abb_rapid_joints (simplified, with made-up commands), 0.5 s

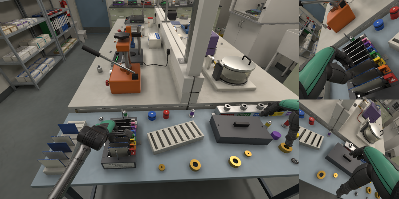R joints 43 115 -60 127 80 -34 27, 360 -425 276, 0 1 -100, 100 0 0, 96, tips 15 -12 123, 21 106 124, 4 106 125, -13 107 122, -28 104 102. L joints 0 16 -21 114 -4 -70 31, 450 141 110, 9 -3 -100, -99 -6 -9, 8, tips 15 -36 125, 24 -58 126, 6 -59 125, -10 -42 56, -22 -42 51. Torso joints 441. Base. Head -2 41. Camera 85 -3 648, 75 -3 -66, -4 -100 0
T_ROB_R: MoveAbsJ [43.4,114.8,-59.9,127.0,79.8,-33.7,27.2], v10, fine, tool0;
T_ROB_R: g_MoveTo 96.0;
T_ROB_R: Set_thumb [15.0,-12.1,123.1];
T_ROB_R: Set_index [21.1,105.7,124.2];
T_ROB_R: Set_middle [4.0,106.4,125.3];
T_ROB_R: Set_ring [-12.5,106.7,121.6];
T_ROB_R: Set_little [-28.1,104.4,102.2];
T_ROB_L: MoveAbsJ [-0.4,15.6,-20.8,114.4,-4.4,-70.2,30.9], v10, fine, tool0;
T_ROB_L: g_MoveTo 7.6;
T_ROB_L: Set_thumb [14.7,-35.8,124.6];
T_ROB_L: Set_index [24.3,-58.3,125.7];
T_ROB_L: Set_middle [5.6,-58.6,125.2];
T_ROB_L: Set_ring [-9.9,-42.2,56.4];
T_ROB_L: Set_little [-22.0,-42.0,50.8];
Set_torso [440.5];
Set_base [0.0,0.0,0.0];
Set_head [-2.1,41.0];

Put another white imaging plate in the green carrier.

T_ROB_R: Set_thumb [14.9,-12.0,123.1];
T_ROB_R: Set_index [21.1,105.6,124.2];
T_ROB_R: Set_ring [-12.6,106.7,121.6];
T_ROB_L: MoveAbsJ [0.8,15.5,-20.4,116.9,-3.6,-73.7,30.1], v40, fine, tool0;
T_ROB_L: g_MoveTo 8.3;
T_ROB_L: Set_thumb [14.8,-35.3,124.6];
T_ROB_L: Set_index [24.3,-58.6,125.7];
T_ROB_L: Set_middle [5.6,-58.4,125.1];
T_ROB_L: Set_ring [-9.9,-40.8,62.9];
T_ROB_L: Set_little [-21.5,-40.2,56.3];
Set_base [0.0,0.1,0.0];
